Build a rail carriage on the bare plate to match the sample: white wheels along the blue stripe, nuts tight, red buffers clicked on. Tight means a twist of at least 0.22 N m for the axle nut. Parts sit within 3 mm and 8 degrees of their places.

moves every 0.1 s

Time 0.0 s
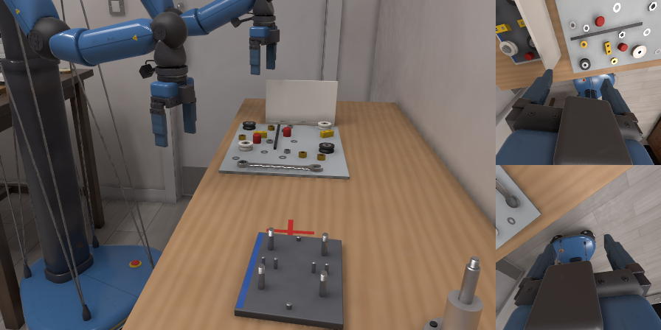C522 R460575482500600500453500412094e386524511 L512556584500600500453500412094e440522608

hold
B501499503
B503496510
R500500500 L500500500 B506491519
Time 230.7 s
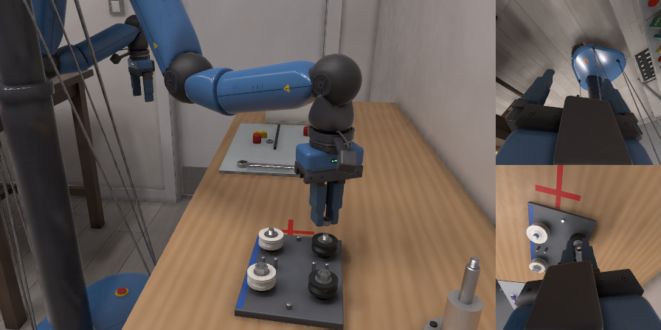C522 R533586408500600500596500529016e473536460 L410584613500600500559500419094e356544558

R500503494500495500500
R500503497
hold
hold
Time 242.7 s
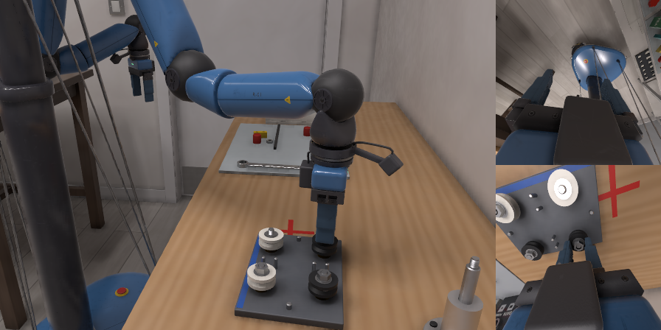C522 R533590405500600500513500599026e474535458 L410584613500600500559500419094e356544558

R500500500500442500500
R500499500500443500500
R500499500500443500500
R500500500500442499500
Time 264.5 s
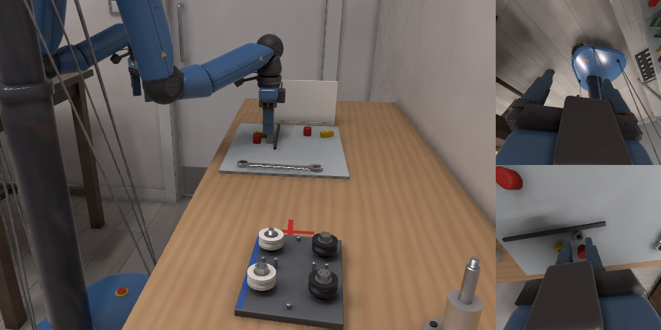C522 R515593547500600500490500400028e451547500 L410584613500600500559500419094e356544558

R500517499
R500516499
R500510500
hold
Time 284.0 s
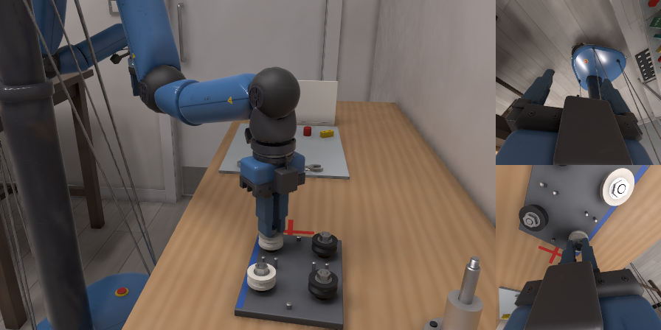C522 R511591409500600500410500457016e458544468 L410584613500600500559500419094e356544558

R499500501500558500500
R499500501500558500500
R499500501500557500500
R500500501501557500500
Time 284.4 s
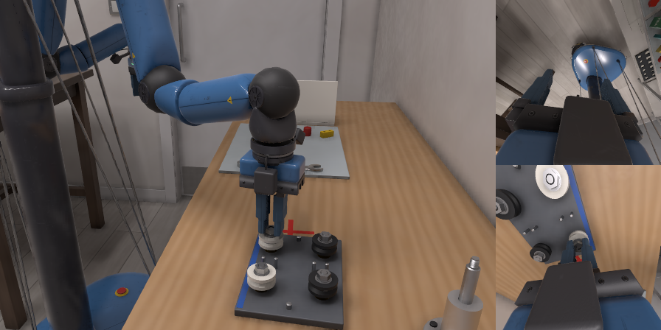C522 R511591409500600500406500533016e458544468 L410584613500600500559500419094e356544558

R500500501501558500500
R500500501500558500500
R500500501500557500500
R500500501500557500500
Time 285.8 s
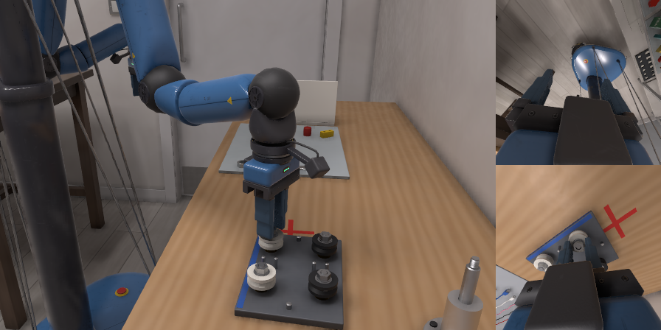C522 R511591409500600500558500582026e458544468 L410584613500600500559500419094e356544558

hold
hold
R500500500500476500500
R500500500500451500500
R500500500500443500500
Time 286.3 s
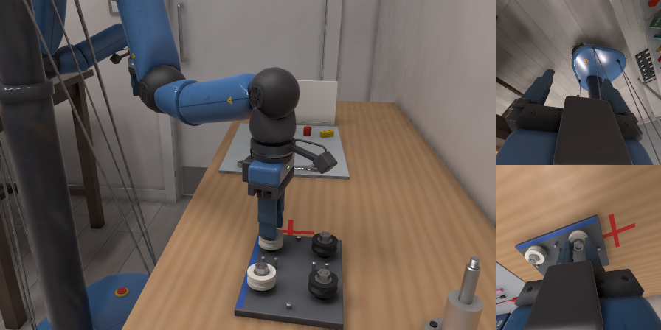C522 R511591409500600500524500597026e458544468 L410584613500600500559500419094e356544558

R500500500500442500500
R500500500500442500500
R500499500500442500500
R500499500500443500500
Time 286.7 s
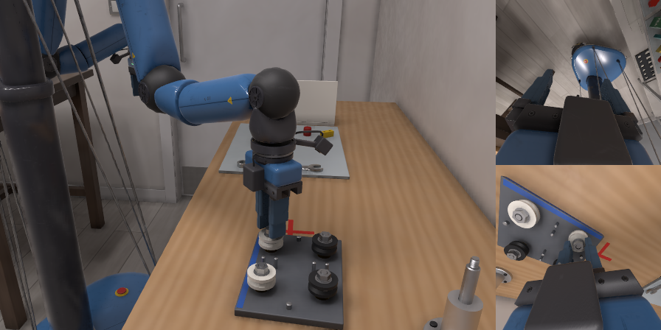C522 R511591409500600500439500579026e458544468 L410584613500600500559500419094e356544558

R500500500500443500500
R499500500500442500500
R499500500500442500500
R500500500500443500500
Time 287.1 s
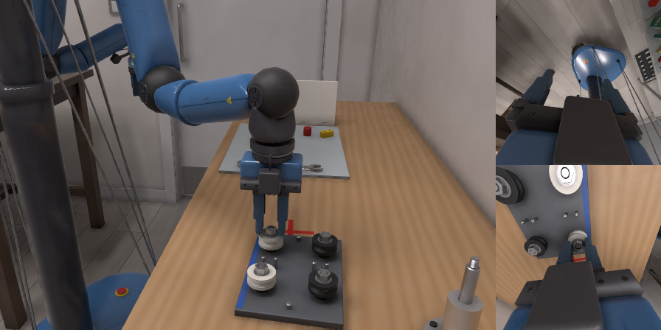C522 R511591409500600500401500514026e458544468 L410584613500600500559500419094e356544558

R500500500500443500500
R500499500500442500500
R500499500500442500500
R500500500500443500500
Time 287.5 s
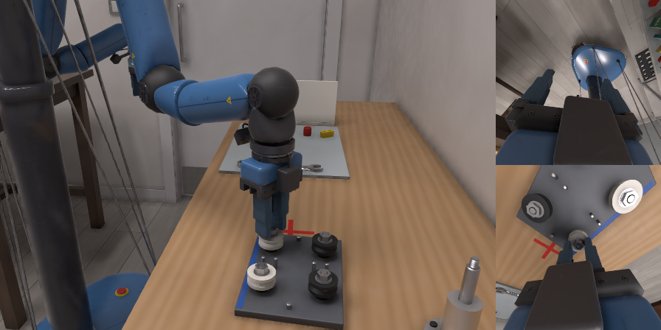C522 R511591409500600500435500424026e458544468 L410584613500600500559500419094e356544558

R500500500500443500500
R500500500500443500500
R500500500500442500500
R500500500500442500500
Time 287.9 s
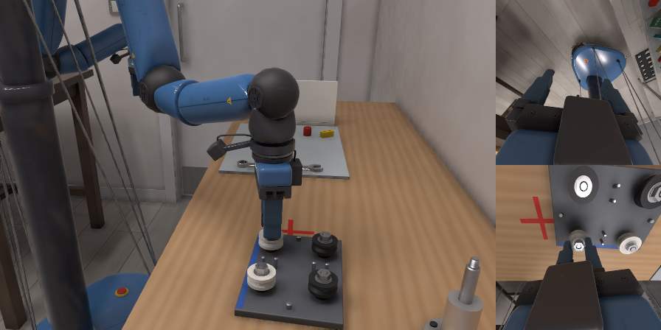C522 R511591409500600501518500402026e458544468 L410584613500600500559500419094e356544558

R500499500499443500500
R500499500499443500500
R500500500500443500500
R500500500500448500500
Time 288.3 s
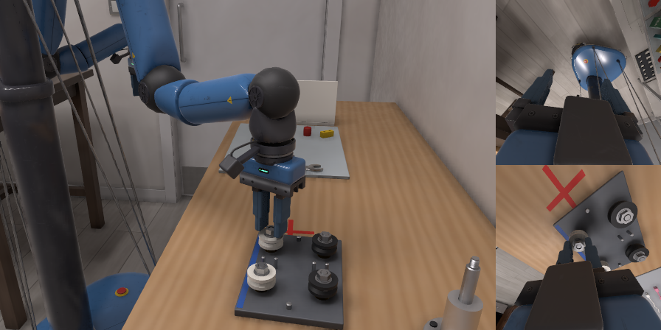C522 R511591409500600500582500443026e458544468 L410584613500600500559500419094e356544558

R500500500500457500474
R500500500500475500500
hold
hold
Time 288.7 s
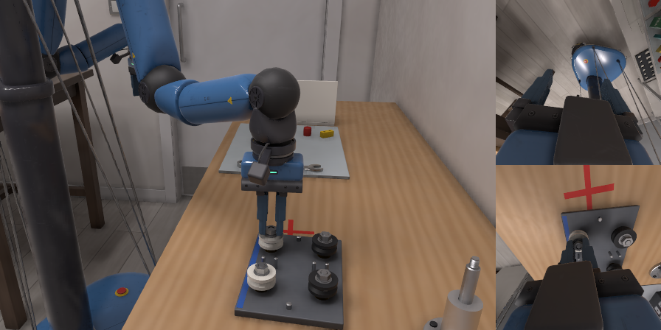C522 R511591409500600500600500491017e458544468 L410584613500600500559500419094e356544558

hold
hold
hold
hold
R499499500500525500500
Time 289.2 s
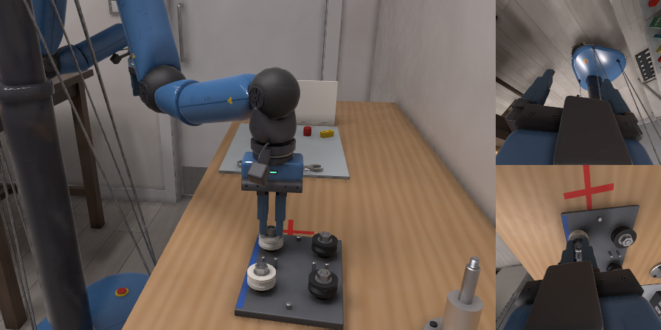C522 R511591409500600500599500485016e458544468 L410584613500600500559500419094e356544558

R499500500500549500500
R499500500500557500500
R499500500500557500500
R499500500500557500500
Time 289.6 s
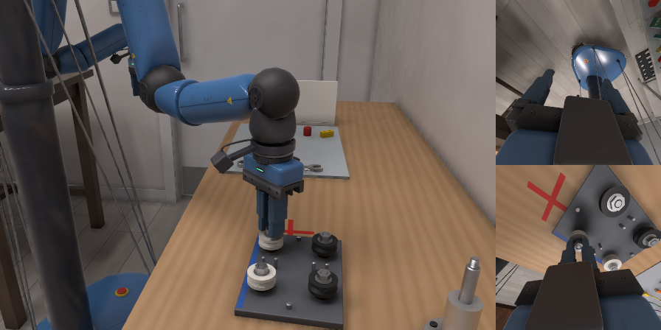C522 R511591409500600500552500415016e458544468 L410584613500600500559500419094e356544558

R499500501500558500500
R499500501500558500500
R499500501501558500500
R499500501501557500500
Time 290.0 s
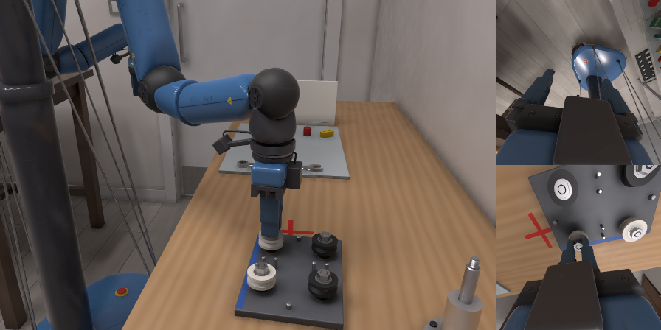C522 R511591409500600500466500406016e458544468 L410584613500600500559500419094e356544558

R499500501500557500500
R499500501500558500500
R499500501501558500500
R499500501501557500500
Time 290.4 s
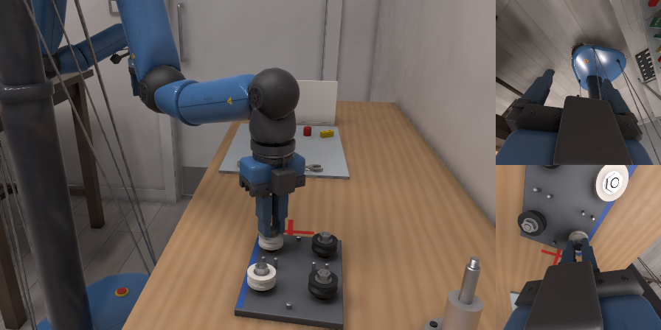C522 R511591409500600500410500457016e458544468 L410584613500600500559500419094e356544558

R499500501501557500500
R499500501501558500500
R499500501500558500500
R499500501500558500500
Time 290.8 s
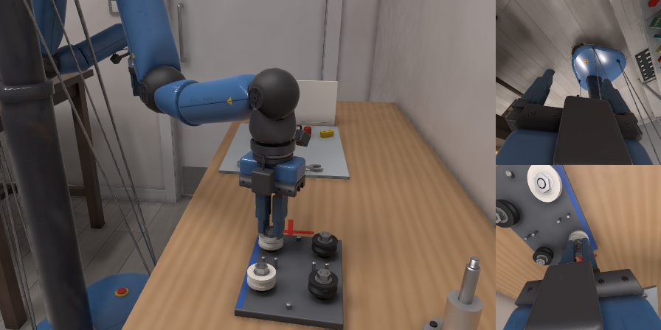C522 R511591409500600500415500553016e458544468 L410584613500600500559500419094e356544558

R500500501501557500500
R500500501501557500500
R500500501500557500500
R500500501500558500500
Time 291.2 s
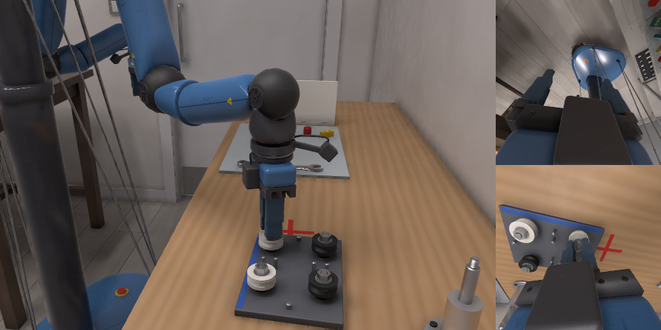C522 R511591409500600500488500599016e458544468 L410584613500600500559500419094e356544558

R500500501501557500500
R500500500500551500500
R500499500500542500510
R500499500500525500500
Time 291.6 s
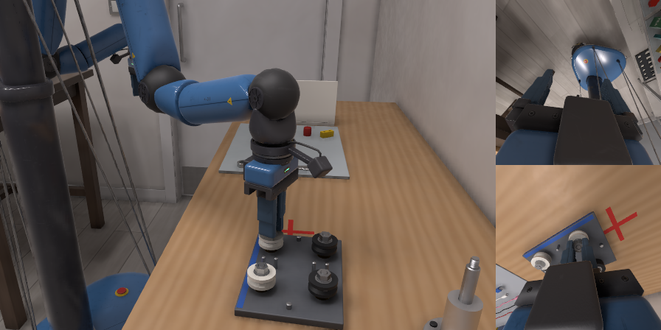C522 R511591409500600500555500583017e458544468 L410584613500600500559500419094e356544558

R500499500500508500500
hold
hold
R499500500500500500500
hold
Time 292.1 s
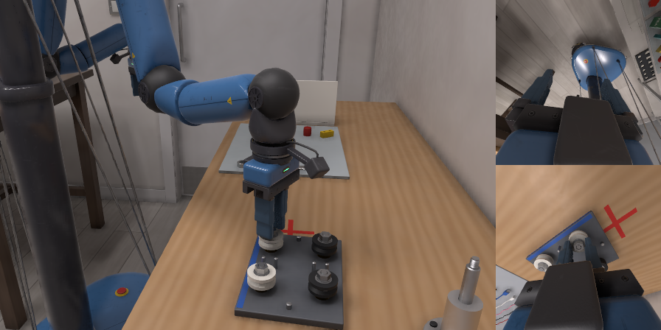C522 R511591409500600500558500582026e458544468 L410584613500600500559500419094e356544558

R500500500
hold
R500500500500496500500
R500500500500475500500
R500500500500453500500
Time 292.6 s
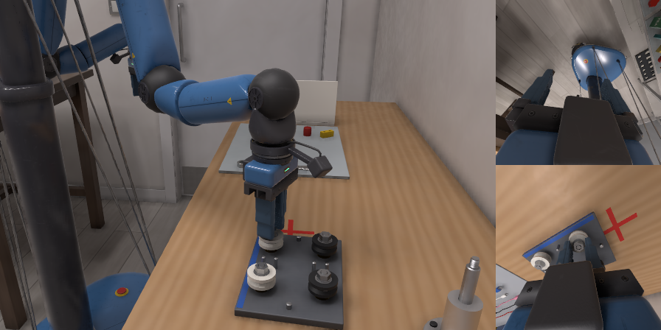C522 R511591409500600500543500590026e458544468 L410584613500600500559500419094e356544558

R500499500500445500500
R500499500500443500500
R500500500500442500500
R500500500500442500500
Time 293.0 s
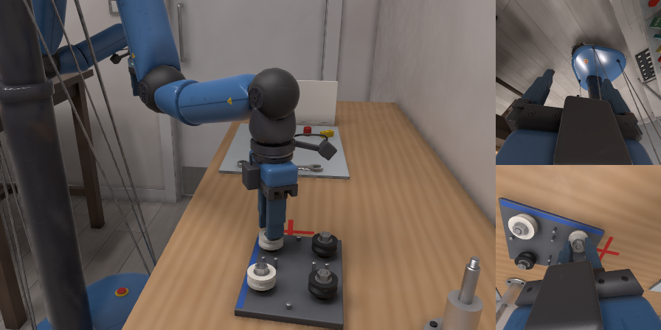C522 R511591409500600500458500591026e458544468 L410584613500600500559500419094e356544558

R500500500500443500500
R500500500500443500500
R500500500500443500500
R500500500500443500500
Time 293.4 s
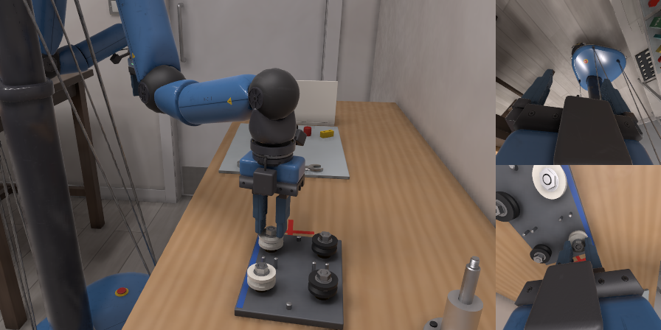C522 R511591409500600500403500525026e458544468 L410584613500600500559500419094e356544558

R500499500500442500500
R500499500500442500500
R500500500500443500500
R500500500500443500500
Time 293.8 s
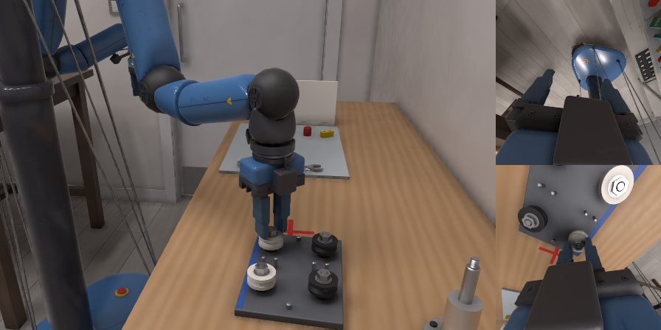C522 R511591409500600500420500440026e458544468 L410584613500600500559500419094e356544558

R500500500500442500500
R499500500500442500500
R499499500500443500500
R500499500500443500500
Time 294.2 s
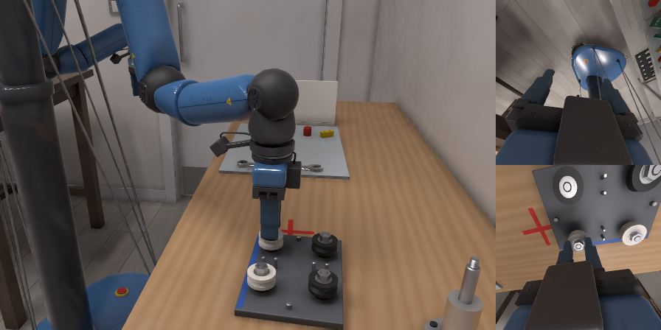C522 R511591409500600501496501400026e458544468 L410584613500600500559500419094e356544558

R501500500499442500500
R500500501499442500500
R500500501500443500500
R500500500500444500500
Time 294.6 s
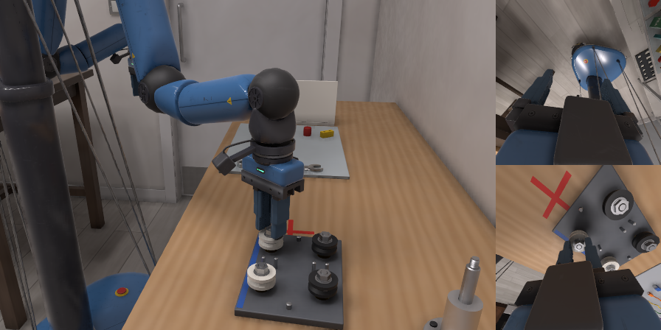C522 R511591409500600500575500434026e458544468 L410584613500600500559500419094e356544558

R500500499500449500500
R500499500500457500474
R500499500500475500500
R499500500500492500500
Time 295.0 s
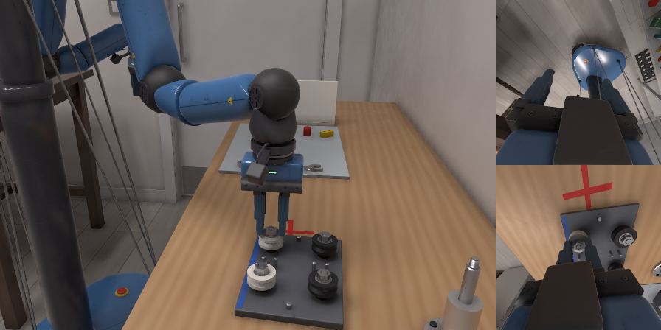C522 R511591409500600500599500490026e458544468 L410584613500600500559500419094e356544558

hold
R500500500
hold
hold
hold
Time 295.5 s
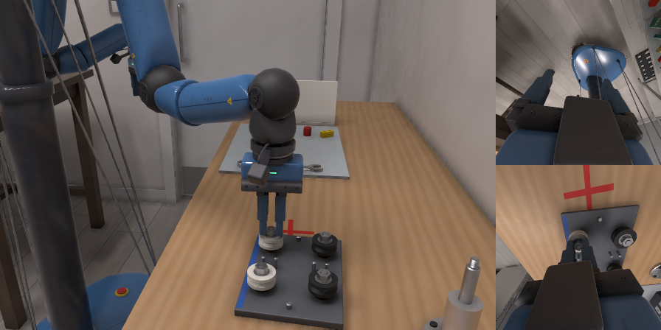C522 R511591409500600500600500491016e458544468 L410584613500600500559500419094e356544558

R500500500500523500500
R500500500500547500500
R499500500500554500500
R499500500500554500500
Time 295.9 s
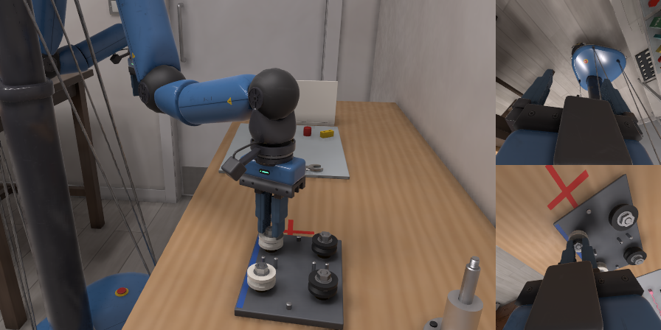C522 R511591409500600500579500439016e458544468 L410584613500600500559500419094e356544558

R499500501500555500500
R500500501500555500500
R499500501501554500500
R499500500501555500500
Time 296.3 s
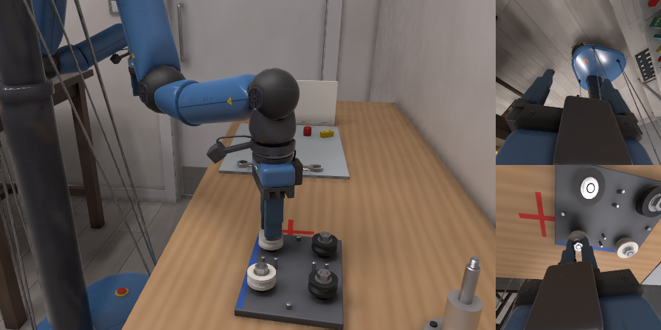C522 R511591409500600500507500400016e458544468 L410584613500600500559500419094e356544558

R499500500500555500500
R499500501500554500500
R500500501501554500500
R499500501501555500500
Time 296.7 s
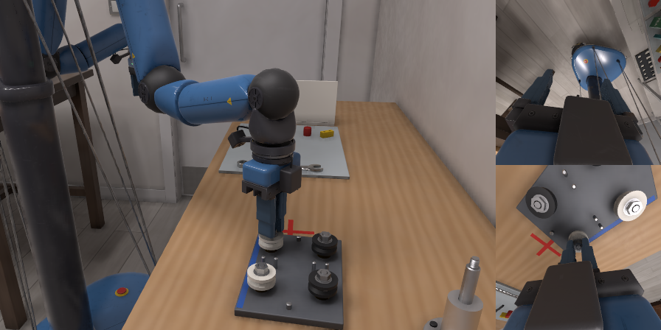C522 R511591409500600500430500429016e458544468 L410584613500600500559500419094e356544558

R499500501501555500500
R499500501501555500500
R499500501501555500500
R499500501501553500500
